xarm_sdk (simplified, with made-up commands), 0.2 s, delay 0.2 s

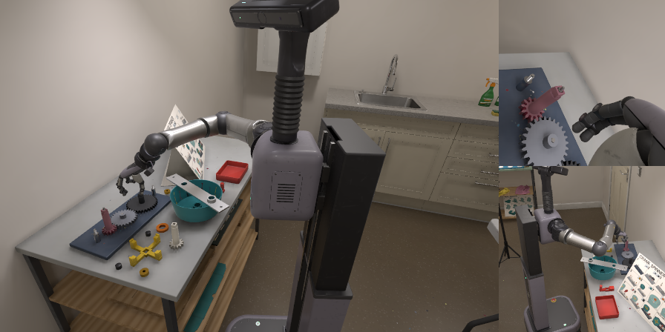R 527 -152 156, 0 -1 -100, 100 2 0, 42, tips 13 12 104, 20 67 105, 5 67 105, -8 34 56. Base. Camera 136 623 688, 0 -88 -47, -100 -1 3
arm.set_servo_cartesian([527.3, -152.2, 155.7, 180.0, 0.3, 90.9])
arm.set_gripper_position(443)
arm.move_thumb(12.6, 12.2, 104.4)
arm.move_index(19.6, 66.7, 105.4)
arm.move_middle(5.5, 66.8, 105.0)
arm.move_ring(-8.3, 33.9, 55.6)
base.move(0.0, 0.0, 0.0)

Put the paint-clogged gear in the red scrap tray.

arm.set_servo_cartesian([605.0, -109.1, 147.7, 180.0, 0.1, 73.0])
arm.set_gripper_position(447)
arm.move_thumb(12.8, 11.8, 104.4)
arm.move_index(19.6, 67.0, 105.4)
arm.move_middle(5.4, 67.0, 105.0)
arm.move_ring(-8.3, 33.9, 55.7)
base.move(-0.2, 0.2, 0.0)
